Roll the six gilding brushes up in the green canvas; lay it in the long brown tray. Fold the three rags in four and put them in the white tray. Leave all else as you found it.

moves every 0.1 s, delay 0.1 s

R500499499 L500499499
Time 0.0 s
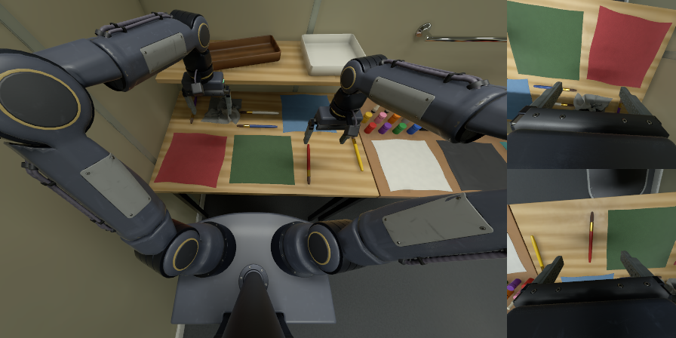C563 R558617337500600500400500500110e577533266 L464609362500600500400500500110e434536291 E500562

E500490
E500466
E500439
E500424
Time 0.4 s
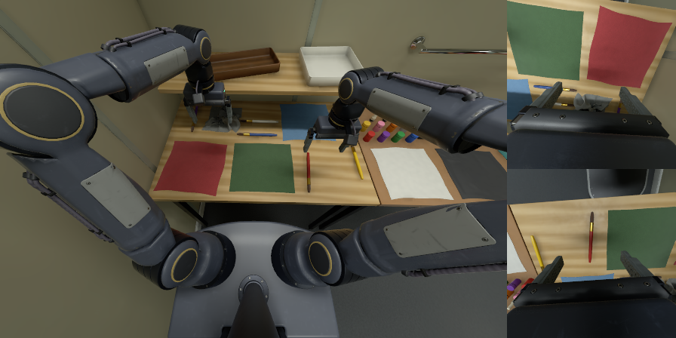C560 R557615333500600500400500500110e576530261 L463606357500600500400500500110e433534286 E500556

E500430
E500455
hold
hold
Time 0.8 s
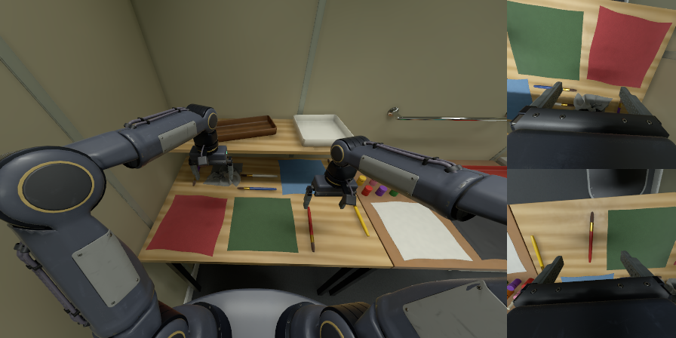C544 R556623327500600500400500501110e575539255 L462615353500600500400500501110e431542282 E500543

hold
hold
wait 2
R500501499 L499501499
R500505499e500505501 L499505499e500505500
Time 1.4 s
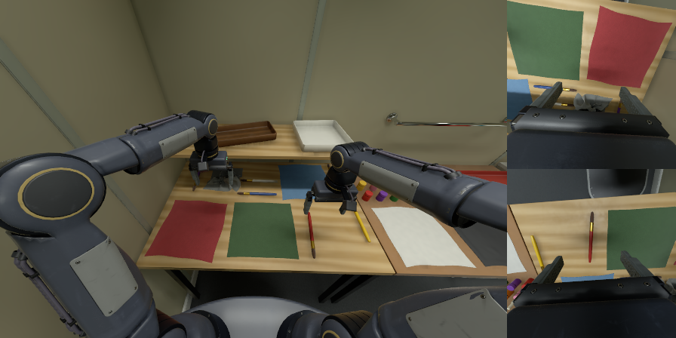C543 R556624327500600500400500501110e575540255 L462616352500600500400500501110e431543282 E500542

R499511499e500512500 L500511499e500512500
R499518499e500519501 L500518499e500519501
R500523499e500521502 L500523499e500521501
R500526499e500521502 L500526499e500522501
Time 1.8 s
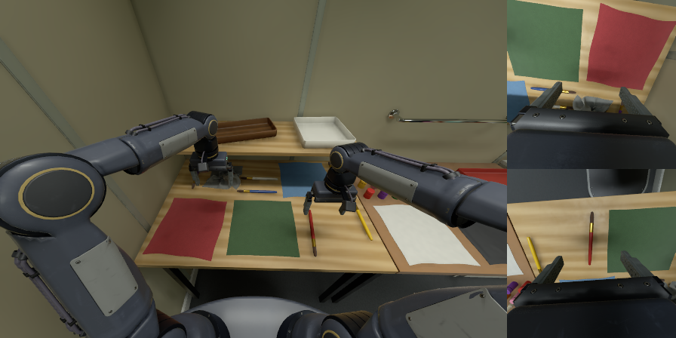C542 R558625332500600500400500500110e577539261 L464616357500600500400500500110e434543286 E500542

R500522499e500521501 L500522499e500521501
R500520499e500521500 L500520499e500521500
R500520499e500521500 L500520499e500521500
R499519499e500520500 L500519499e500521500
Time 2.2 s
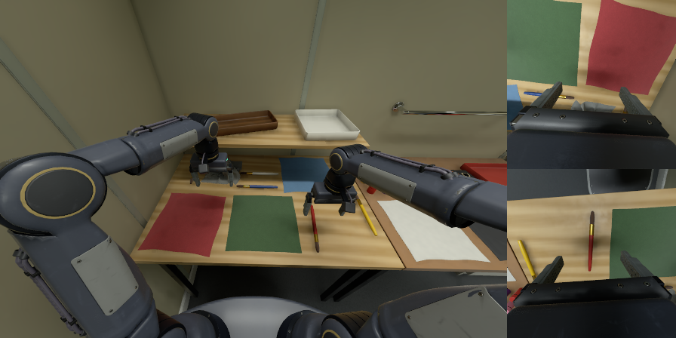C542 R557626330500600500400500501110e576540259 L463617356500600500400500501110e432543285 E500542

R499520499e500521500 L499519499e500521500
R500520499e500521500 L499520499e500521500
R500520499e500521500 L500520499e500521500
R500518499e500521500 L500518499e500521500
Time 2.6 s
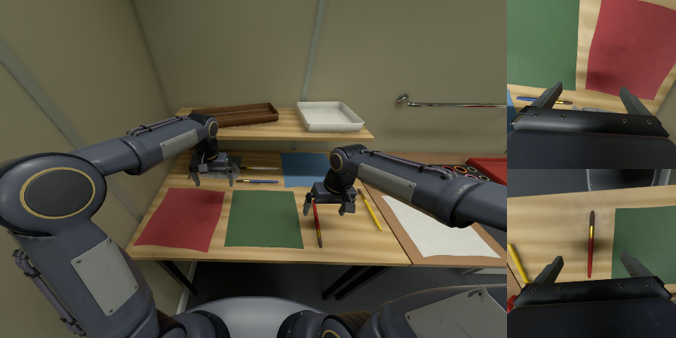C542 R559626331500600500400500501110e578540260 L465617356500600500400500501110e435543286 E500542

R500512499e500519498 L500512499e500519499
R500506499e500512499 L500506499e500511499
hold
hold
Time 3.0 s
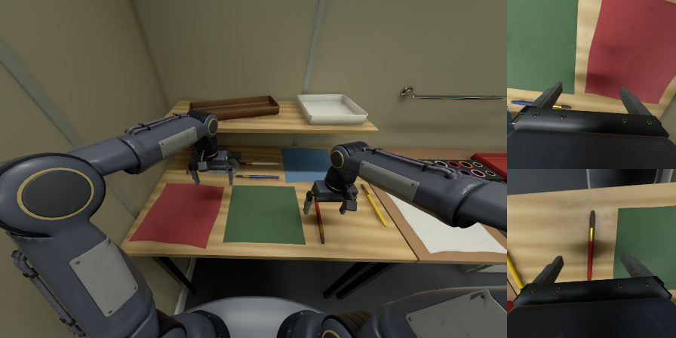C543 R559618333500600500400500500110e578534262 L465610357500600500400500500110e435537286 E500542

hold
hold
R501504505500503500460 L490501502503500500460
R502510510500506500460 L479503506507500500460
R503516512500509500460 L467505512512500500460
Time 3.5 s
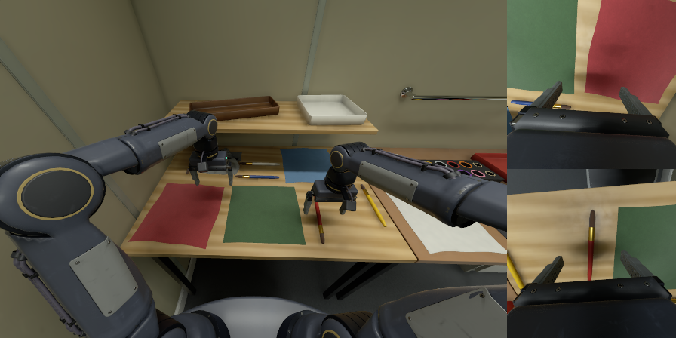C543 R559620335500600500400500503110e578535265 L462610358500600503400500500110e433537284 E500542

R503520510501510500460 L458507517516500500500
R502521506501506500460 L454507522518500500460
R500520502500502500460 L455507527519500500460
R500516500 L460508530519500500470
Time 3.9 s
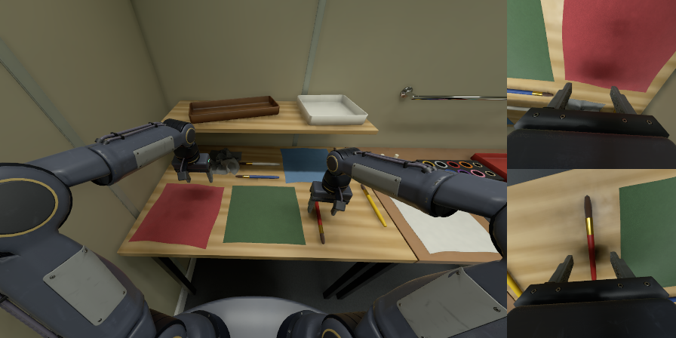C543 R560628338500600500401500513062e577536271 L445614367500597526400500500059e427536278 E500542

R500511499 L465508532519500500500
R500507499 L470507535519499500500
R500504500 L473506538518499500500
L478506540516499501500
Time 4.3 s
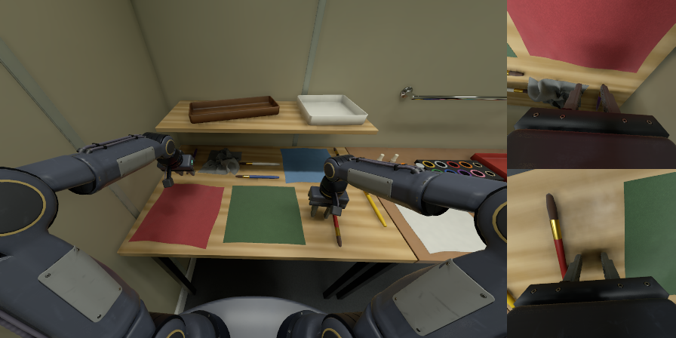C543 R560633339500600500401500513036e577536273 L430617381500586551400500499036e424538280 E500542

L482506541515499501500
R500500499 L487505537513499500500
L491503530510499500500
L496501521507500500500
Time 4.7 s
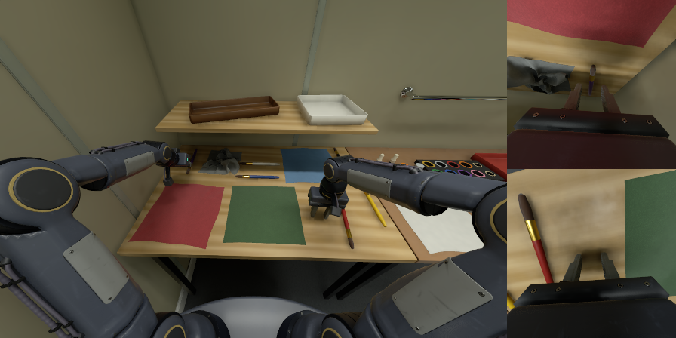C543 R560633339500600500401500513036e577536273 L422620398498574567400500498036e423542289 E500542

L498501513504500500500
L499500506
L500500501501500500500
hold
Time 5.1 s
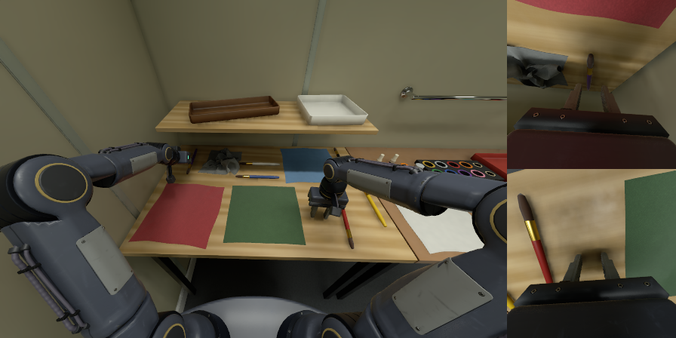C543 R560633339500600500401500513036e577536273 L421620403498571570400500498036e422544291 E500542

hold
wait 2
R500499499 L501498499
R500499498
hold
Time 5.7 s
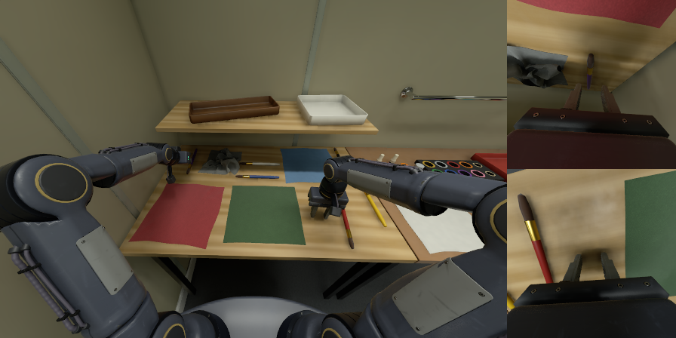C543 R560633338500600500401500513036e577536273 L422620403498571571400500498036e422544291 E500542

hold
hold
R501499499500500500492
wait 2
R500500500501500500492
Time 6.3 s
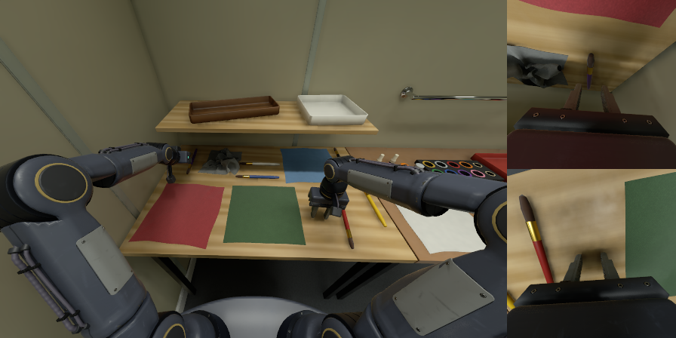C543 R560633338500600500401500513028e577536272 L422620403498571571400500498036e422543291 E500542

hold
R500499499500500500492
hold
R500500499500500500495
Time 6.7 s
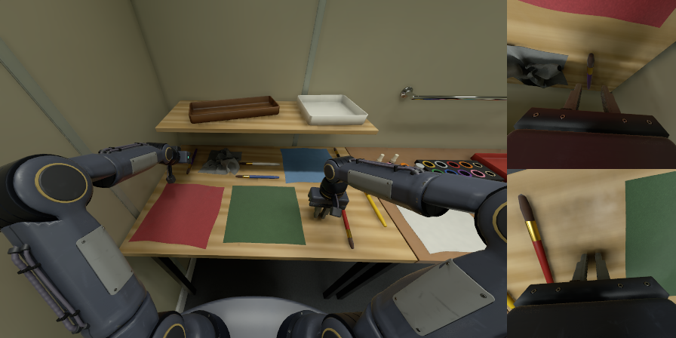C543 R560633338500600500401500513012e577536272 L422620403498571571400500498036e422543291 E500542

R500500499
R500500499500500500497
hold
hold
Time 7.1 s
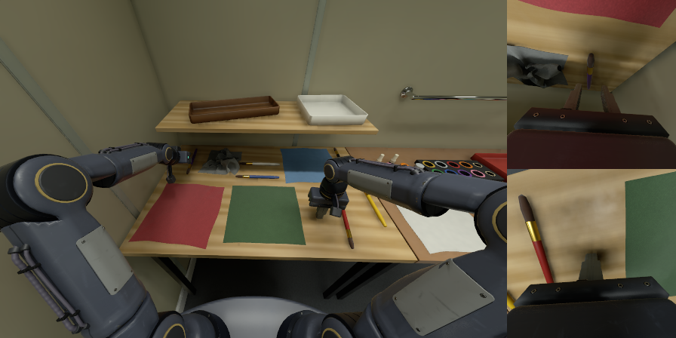C543 R560633338500600500401500513000e577536272 L422620403498571571400500498036e422543291 E500542

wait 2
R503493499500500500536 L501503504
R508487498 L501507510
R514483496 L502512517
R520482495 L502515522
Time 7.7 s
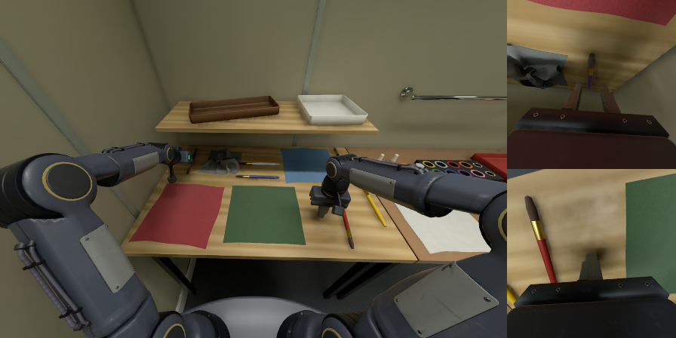C543 R562630338500600500401500513000e578535269 L422622406498571571400500498036e423546296 E500542

R527488494500501500500 L502515521
R534495492500502500500 L501515519
R536500492500503500500 L501512514
R536502492500503499500 L500511511
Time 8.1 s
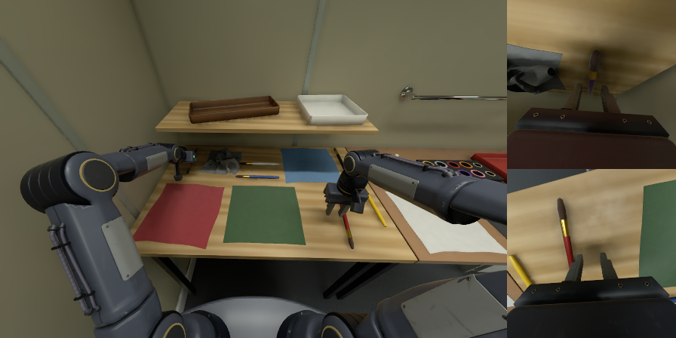C543 R575626335500600500401500515036e580535263 L423629415498571571400500498036e424552304 E500542

R525504494500502499500 L500508507
R513506497 L500505504
R505510499500501500500 L500503502
R502513499
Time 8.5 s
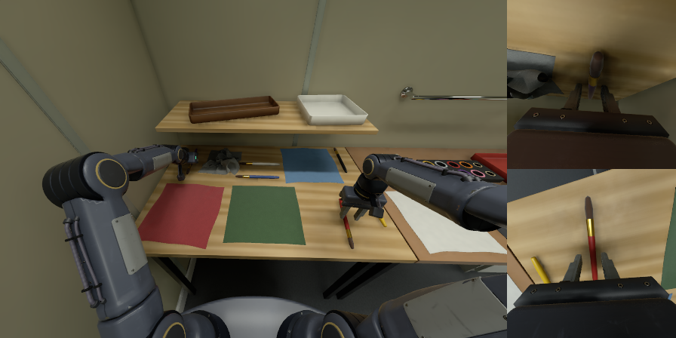C543 R584628334500600500402500518036e580535263 L423632418498571571400500498036e423554307 E500542

R501514499
R500512499
R500509500
R499506500
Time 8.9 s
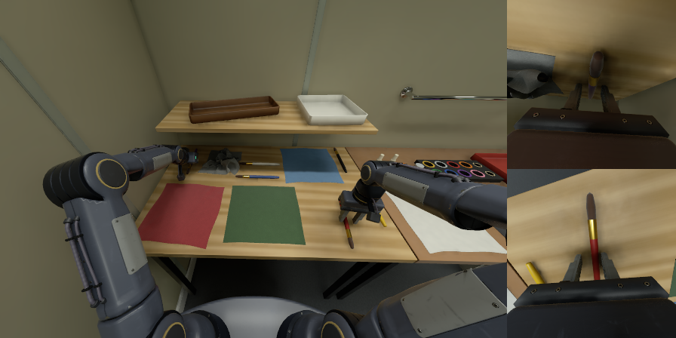C543 R584634334500600500402500518036e580536266 L423632418499571571400500498036e423554307 E500542

hold
hold
R498503500 L500501500
R495501499 L500500499
R494500499 L500499499
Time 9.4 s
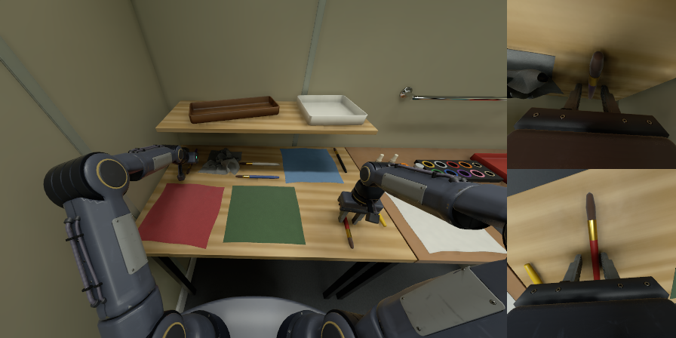C542 R585636331500600500402500518035e582538264 L423634415498571571400500498036e425556304 E500542

R494499499
hold
hold
hold
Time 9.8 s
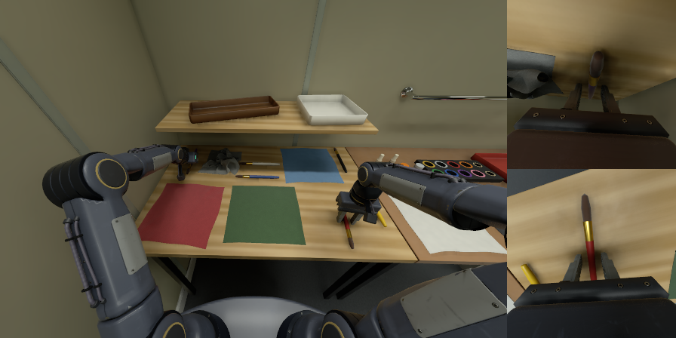C543 R582634333500600500402500518036e580536266 L423632418498571571400500498036e424554307 E500542

R500499499500500500497
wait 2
R500499500
R500499500500500500497
hold
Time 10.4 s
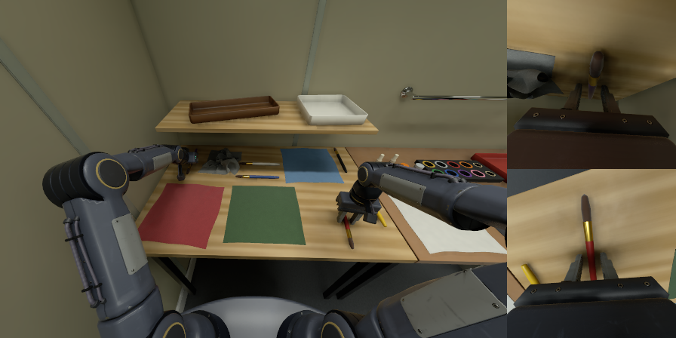C543 R582634333500600500402500518029e580536266 L423632418498571571400500498036e424554307 E500542

R500500499500500500497
hold
R500499499501500500497
R500499499
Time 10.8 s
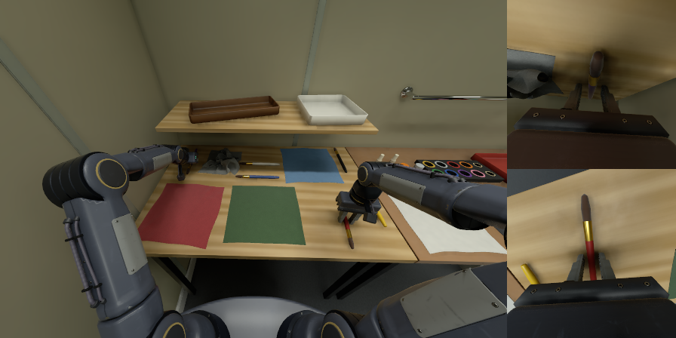C543 R582634333500600500402500518024e580536265 L423632418498571571400500498036e424554307 E500542

R500499499500500500497
L500499499
R500500499500500500497
hold
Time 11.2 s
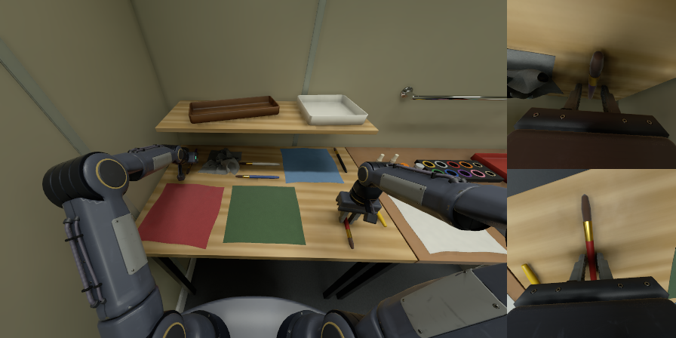C543 R582634333500600500402500518018e580536265 L423632418498571571400500498036e424554307 E500542

R500499499500500500497
hold
R500500500500500500497
hold
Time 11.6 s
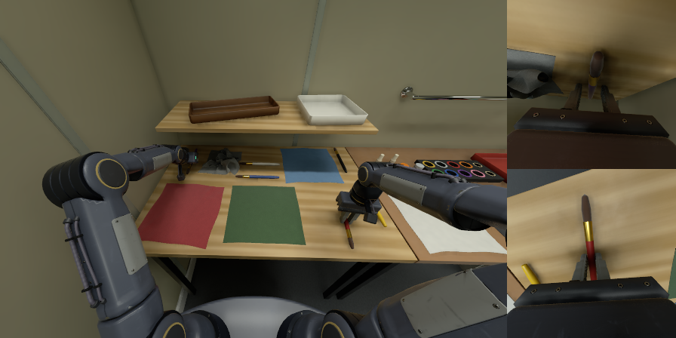C543 R582634333500600500402500518014e580536265 L423632418498571571400500498036e424554306 E500542

hold
R500500499
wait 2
R499496500500501500500 L500499499500500500497
R498491500500503500500
R496486501501506500500
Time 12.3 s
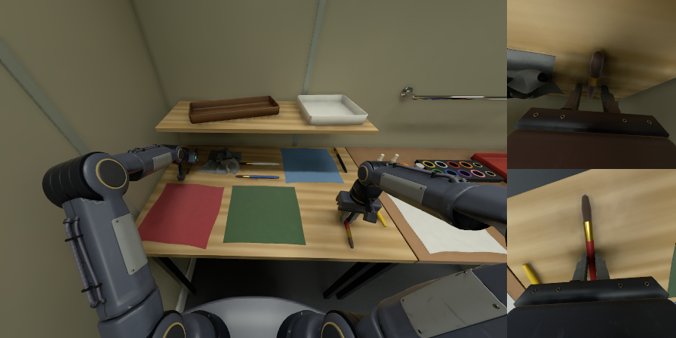C543 R582632334500600500402500520014e580535265 L423632418498571571400500498036e424554306 E500542

R494484502500508500500
R491487504500512500500
R488492505500515500500 L499499499500500500497
R483494506500517500500
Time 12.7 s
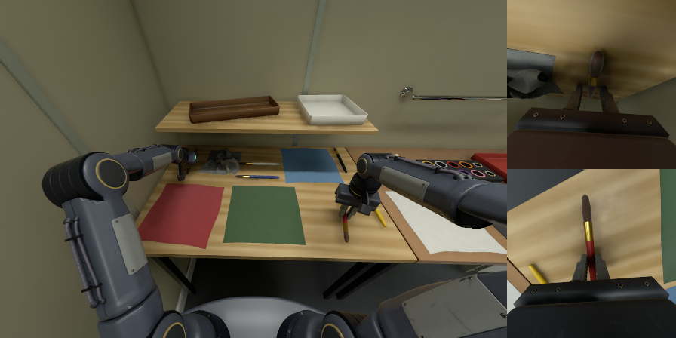C543 R578627335500600500407500537014e579535264 L422632418498571571400500498030e424554306 E500542

R480495507500518500500 L500499499500500500497
R476496508500519500500
R474496508500519500500 L500499499500500500497
R470496509501518500500
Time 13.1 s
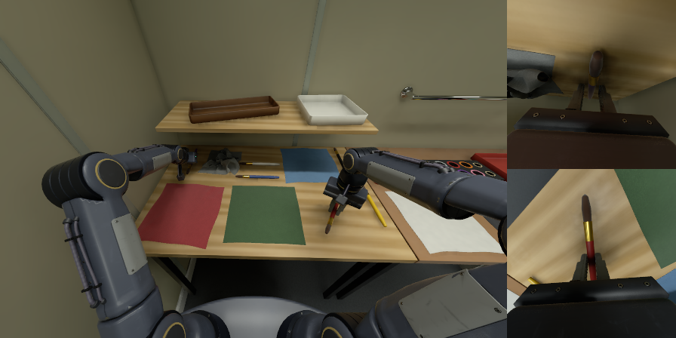C543 R568625339500600500420501561014e578535268 L422632417498571570400500498024e424554306 E500542

R468497509501518501500 L500499499501500500497
R466497510500519501500
R465498510500519500500 L500499500500500500497
R464498510500518500500 L500499500
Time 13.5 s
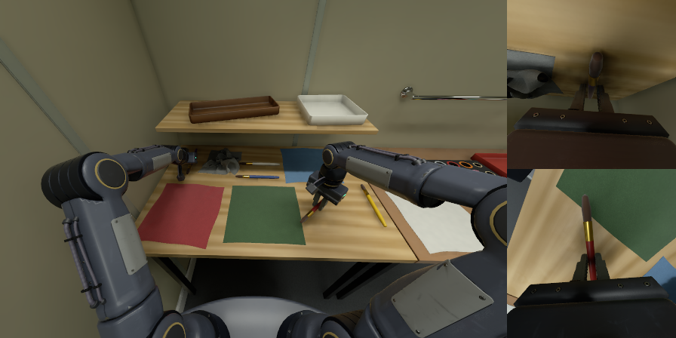C543 R554624344500600500440500580014e575535274 L422632418498571571400500498018e424554306 E500542

R464498510500518500500 L500499499500500500497
R463499509500519500500
R460500509501519500500 L500499499500500500497
R456501510501519501500
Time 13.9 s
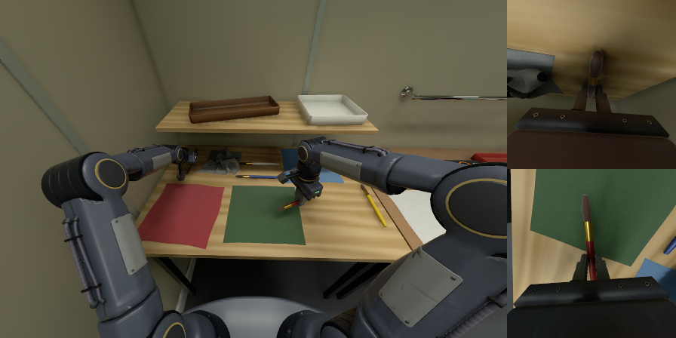C543 R540624347501600500461501592014e570536280 L422632417498571571400500498014e424554306 E500542

R450502511500519501500
R447504511500518500500
R449505510501518500500
R465506506501516501500
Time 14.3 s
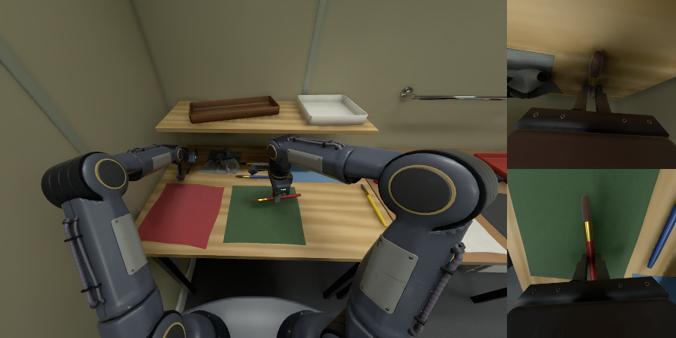C543 R516626353501600500491500600014e556538291 L422632417498571571400500498014e424554306 E500542

R480508503500512501500
R492509501500507500500
R497510500
R500510499
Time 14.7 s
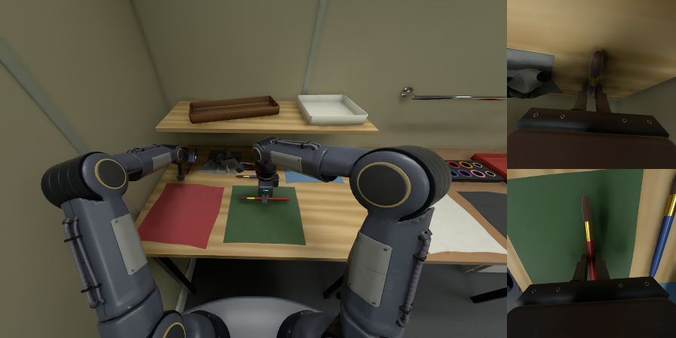C543 R510630354501600500503500600014e551540294 L422632417498571571400500498014e424554306 E500542

R501509499
R501506499
R500504500
hold
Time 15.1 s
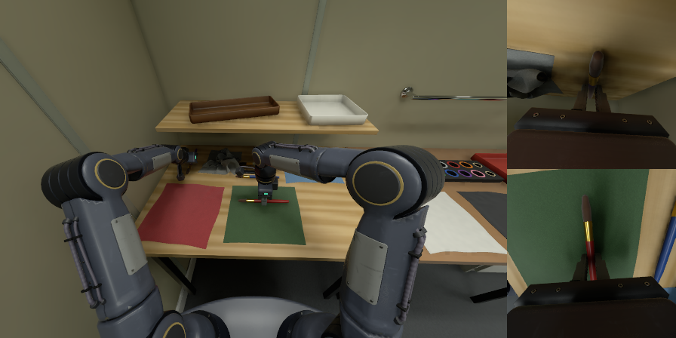C543 R510633354500600500503500600014e550541295 L422632417498571571400500498014e424554306 E500542

hold
R501499499
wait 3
R501499499500500500510
R501500499
hold
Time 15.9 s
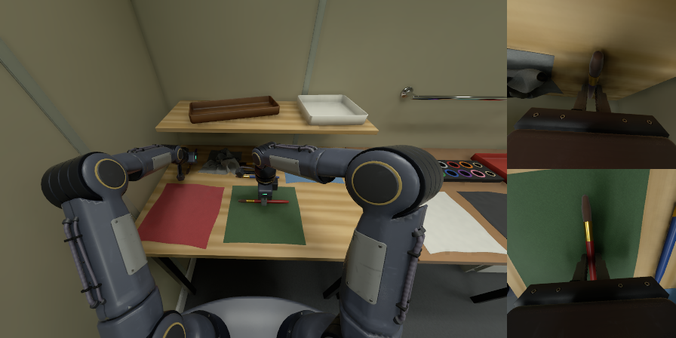C543 R510633354500600500503500600014e550541295 L422632417498571571400500498014e424554306 E500542

hold
hold
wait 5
R500496499 L501497499
R500491499 L501495498
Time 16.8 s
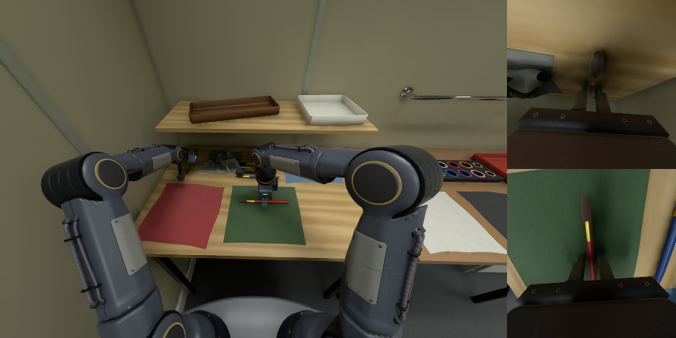C543 R510633354501600500503500600024e550540295 L422632417498571571400500498014e424554306 E500542

R501485499 L501491495
R503482499500499500500 L502489491
R504484498500497500500 L502487486
R506487498500495500500 L503487481499501500500
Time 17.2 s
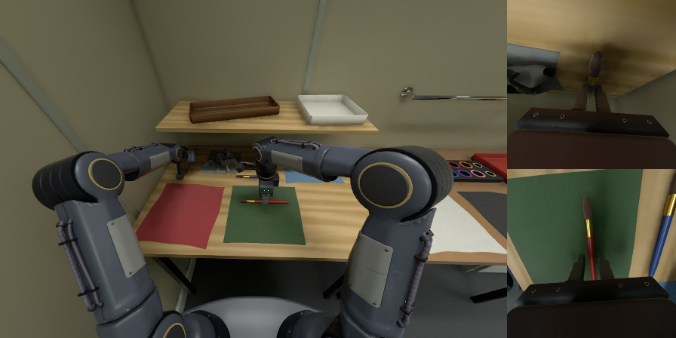C543 R511626353501600500501500600024e552539293 L423628414498571571400500498014e424551302 E500542

R509491498500491500500 L504487471499502500500
R514493498500487500500 L507487461498502500500
R520494497500486500500 L508486452498503500500
R525495496500485500500 L510487447498503500500
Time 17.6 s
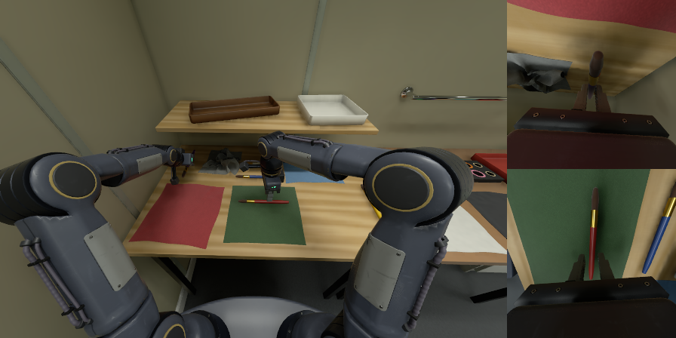C543 R517623353501600500484500599024e556538290 L426622398501572569400500501014e423542289 E500542

R530496496500485500500 L511489450498503500500
R534496496500485501500 L513490454497503500500
R536496496500486501500 L514493462495507501500
R539496496500485500500 L516494468494512502500
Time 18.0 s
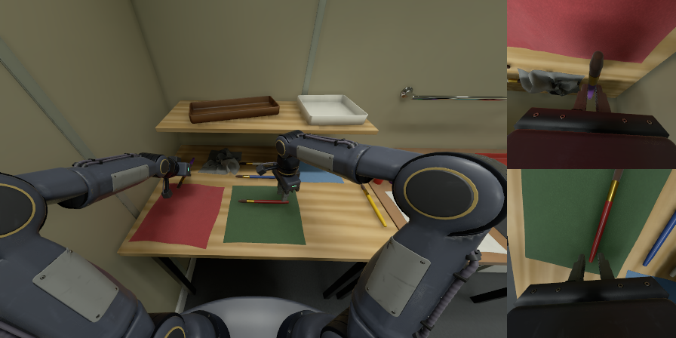C543 R530622352500600500463500593024e565537286 L430619379504575566400500507014e422536272 E500542

R542496496500485499500 L520494472493514502500
R544497496500485499500 L524494473492515503500
R544498496500485500500 L527495475492515503500
R543498497500485500500 L528496478492515502500
